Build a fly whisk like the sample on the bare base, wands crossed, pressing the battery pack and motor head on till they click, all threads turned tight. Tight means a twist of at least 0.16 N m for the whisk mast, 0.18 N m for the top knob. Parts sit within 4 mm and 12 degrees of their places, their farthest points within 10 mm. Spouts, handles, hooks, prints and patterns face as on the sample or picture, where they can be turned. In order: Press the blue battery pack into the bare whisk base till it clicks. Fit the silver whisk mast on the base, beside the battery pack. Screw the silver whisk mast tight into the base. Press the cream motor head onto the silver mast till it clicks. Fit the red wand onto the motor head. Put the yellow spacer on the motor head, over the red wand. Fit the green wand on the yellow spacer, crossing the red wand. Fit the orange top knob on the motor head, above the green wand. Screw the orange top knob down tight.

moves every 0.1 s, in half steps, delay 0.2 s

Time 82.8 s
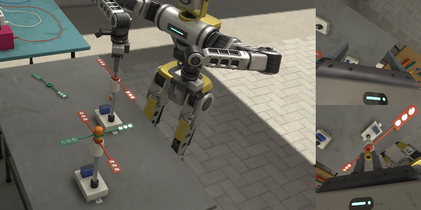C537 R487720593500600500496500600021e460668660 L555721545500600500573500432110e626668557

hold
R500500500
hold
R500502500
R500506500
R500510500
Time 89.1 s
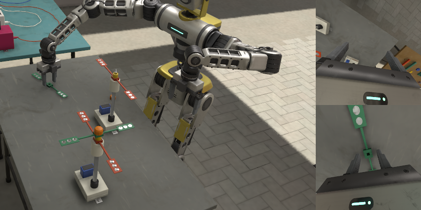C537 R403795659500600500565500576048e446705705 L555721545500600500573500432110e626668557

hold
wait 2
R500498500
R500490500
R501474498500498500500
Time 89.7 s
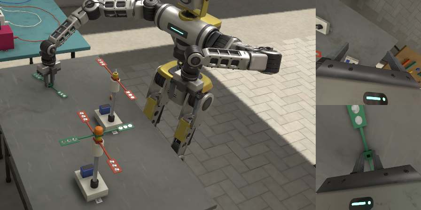C537 R403797659501600500565500576024e446706704 L555721545500600500573500432110e626668557

R507456497500496500500
R519438491500492500500
R533424484500488500500
R551416477500482500500
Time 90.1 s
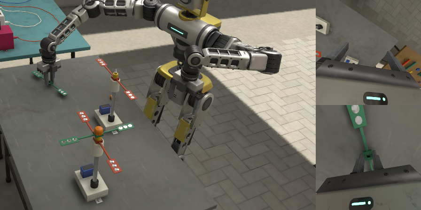C537 R404792659500600500564500577024e446703706 L555721545500600500573500432110e626668557

R564414472500476500500e502458531
R572416468500470500500e504460522 Le502502501
R578416467501468498500
R580416464501470498500
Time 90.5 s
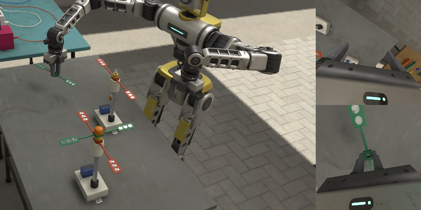C537 R413775654500600500554501584024e446695714 L555721545500600500573500432110e626668557

R580416464501470498500
R580418464501468498500
R580418464501468498500
R580416464501468498500
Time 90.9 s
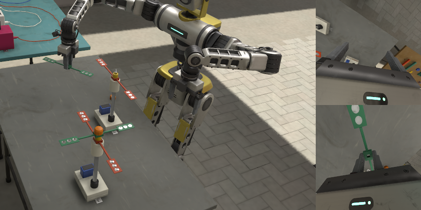C537 R430757647499600500533500594024e447689716 L555721545500600500573500432110e626668557

R580416464498470499500
R580416464498470499500e501458464
R580418464501468498500
R578422460501468498500
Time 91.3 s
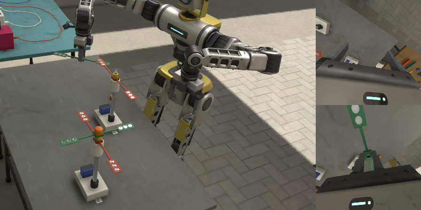C537 R447739639499600500510500599024e447683711 L555721545500600500573500432110e626668557

R574426454501470498500
R571436442500470500500
R565448429500470500500
R561462414498468499500
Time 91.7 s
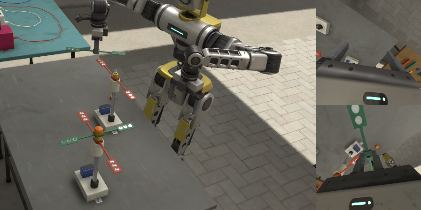C537 R464722631500600500487500599024e447673701 L555721545500600500573500432110e626668557

R557472403498468499500e530474396
R553480398498470499500e538478395
R550486403500472500500
R541496419500476500500
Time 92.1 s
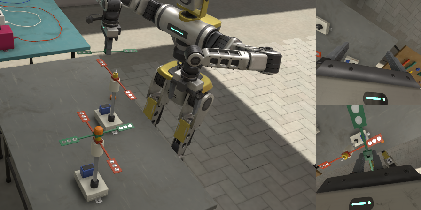C537 R477713613500600500465500594024e452667680 L555721545500600500573500432110e626668557

R531508436497482500500
R519520459497490500500
R509526480498494499500
R503522492
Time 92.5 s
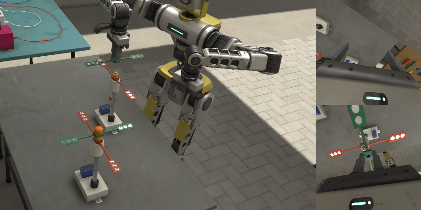C537 R486712596500600501449499586024e460665662 L555721545500600500573500432110e626668557

R500518497
hold
R499504502
hold
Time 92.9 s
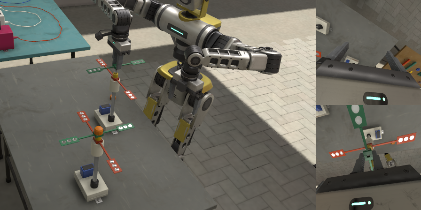C537 R488717593500600500446500584024e461668660 L555721545500600500573500432110e626668557

hold
hold
R500502500
R499504502
R498508503
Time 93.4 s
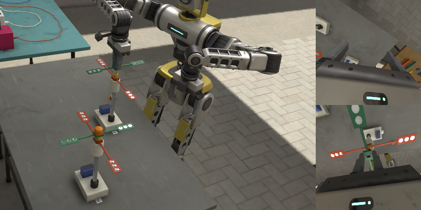C537 R488717593500600500446500584024e461668660 L555721545500600500573500432110e626668557

R499510502
R497514500
R500520500
R500524500
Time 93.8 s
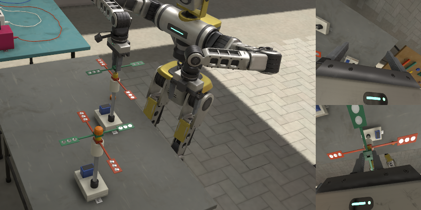C537 R487719593500600500446500584024e460669660 L555721545500600500573500432110e626668557

R500524500
R500518500
R500512500
hold
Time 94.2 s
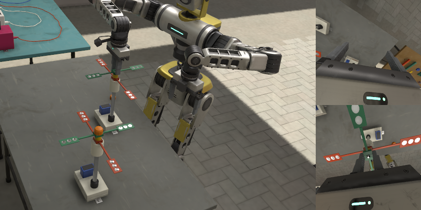C537 R487724593500600500446500584024e459671660 L555721545500600500573500432110e626668557

hold
R500502500500500500518
hold
hold
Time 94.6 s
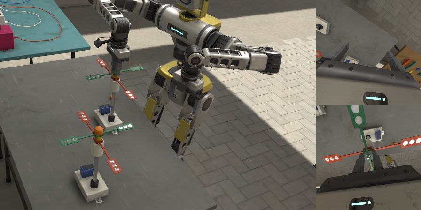C537 R487725593500600500446500584025e459671660 L555721545500600500573500432110e626668557

hold
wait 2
R500496500
R500492500
R500480500
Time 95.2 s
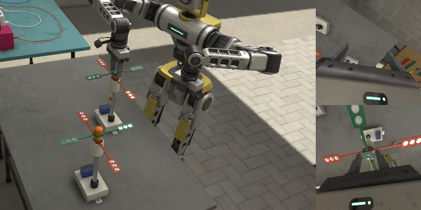C537 R487725593500600500446500584042e459672660 L555721545500600500573500432110e626668557

R502468501
R504458508500492500500
R509458519500482500500
R509474536500466500500
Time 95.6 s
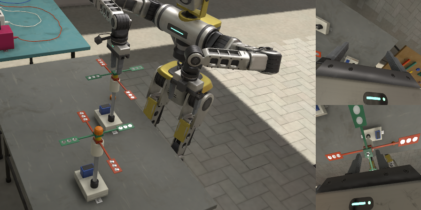C537 R487720594500600500446500584042e460670660 L555721545500600500573500432110e626668557

R508496555500450500512
R499522573500436500500
R492544587500428500500
R487558594500424500500
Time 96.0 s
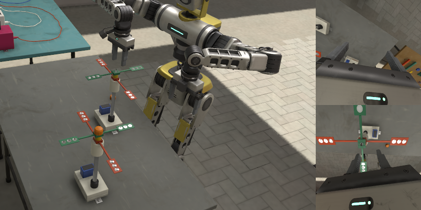C537 R489716603500600500424500565054e457668665 L555721545500600500573500432110e626668557

R486564596502422501500e464540582
R485566597502422501500e473540584
R486566596501420498500e478544590
R486566593501420498500e484544594
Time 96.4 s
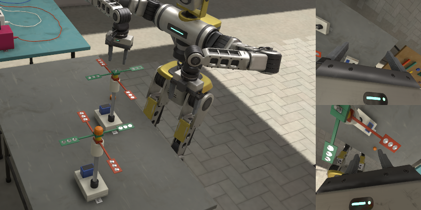C537 R486728623500600500401500514054e449676681 L555721545500600500573500432110e626668557

R486570586500422500500
R491578572502422501500
R496586554502420501500
R500598532502420501500
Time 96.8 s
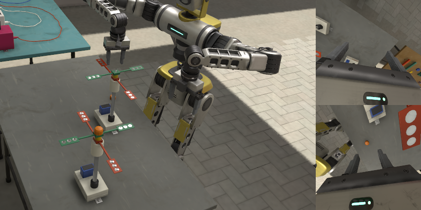C537 R483743642500600499409500458054e445685701 L555721545500600500573500432110e626669557

R504606515500422500500e499542504 Le498500499
R507610505500426500500e500542486
R506608502500432500500e499538480
R506596499500446500500e501538478
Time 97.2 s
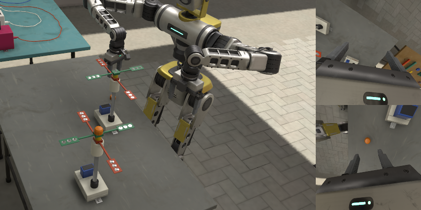C537 R484765648500600500447500415054e445695708 L555721545500600500573500432110e626668557

R503576500500460500500
R503552500500476500500 L500500500
R501532498500490500500
R500516500
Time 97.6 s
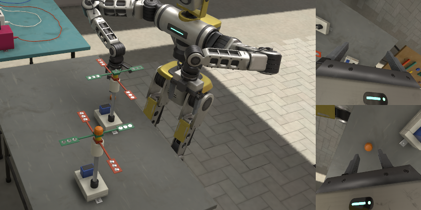C537 R485784648500600500481500402054e445703703 L555721545500600500573500432110e626669557

hold
hold
hold
hold
R500508500
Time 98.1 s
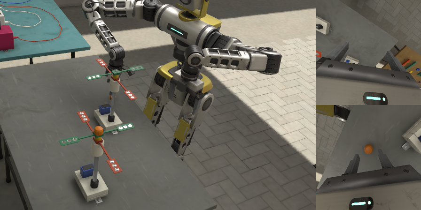C537 R485787648500600500484500401054e446705702 L555721545500600500573500432110e626669557

R501516498
R501530498500498500500
R501538498
R500538500
R500530500
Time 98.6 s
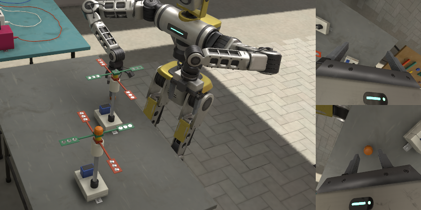C537 R485791647500600500484500401054e446708701 L555721545500600500573500432110e626669557

R500520500
R500510500498500499460
R500504500498500499460
R500500500500500500460
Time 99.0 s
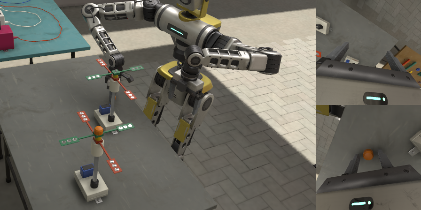C537 R485797647500600500484500401054e447710700 L555721545500600500573500432110e626668557

R500500500500500500490
R500500500500500500490
R500496500500500500490
R500490500
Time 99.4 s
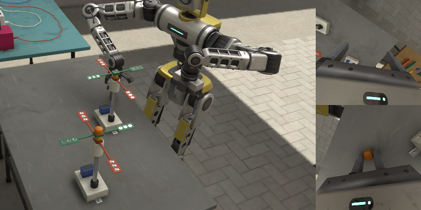C537 R485797647500600500484500401028e447711700 L555721545500600500573500432110e626668557

R500474500500498500500
R500454497500496500500
R501430496500486500500
R499412494500474500500e494450505
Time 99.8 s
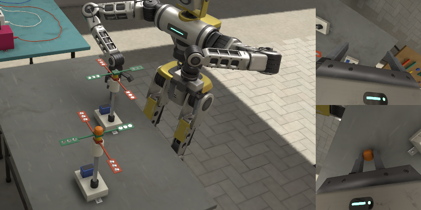C537 R485794647500600500485500401028e446709701 L555721545500600500573500432110e626669557

R500398490500462500500e493440503
R500390486502450501500
R502386484502442501500
R502386480501440498500
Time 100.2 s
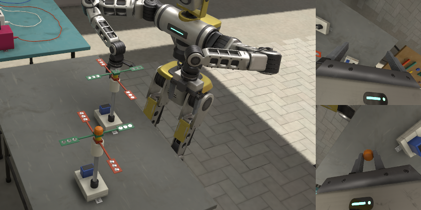C537 R485777646500600499502499400028e445700702 L555721545500600500573500432110e626669557

R502392467501438498500
R502400452500438500500
R504410436500438500500e507450441
R503416424500438500500
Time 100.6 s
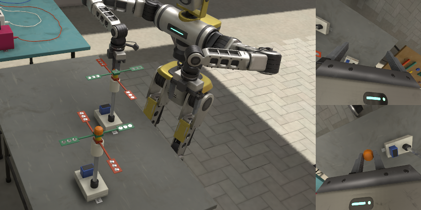C537 R485752641500600500545500411028e445688701 L555721545500600500573500432110e626669557

R504422412500436500500
R504428407500436500500
R504428405500438500500
R503428406499438502500
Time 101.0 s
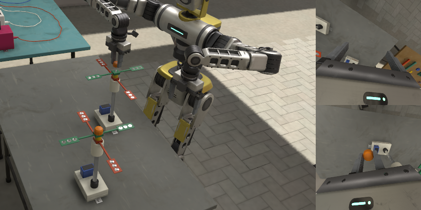C537 R486734626500600500580500440028e447679687 L555721545500600500573500432110e626668557

R505432410497440500500
R506440416498442499500
R502456428500452500500
R501476444499464502500
